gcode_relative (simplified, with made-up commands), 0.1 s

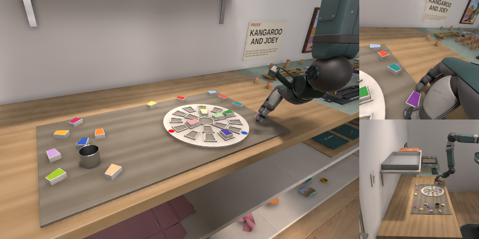R 506 -170 29, 41 25 -88, 55 -83 2, 24, tips 15 19 124, 15 74 126, 6 43 74. Base. Camera 134 352 318, 74 -46 -48, -51 -86 4

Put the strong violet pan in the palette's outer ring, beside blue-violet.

G91 G1 X-0.1 Y0.2 Z-0.7 A0.0 B0.0 C0.0 S16.4
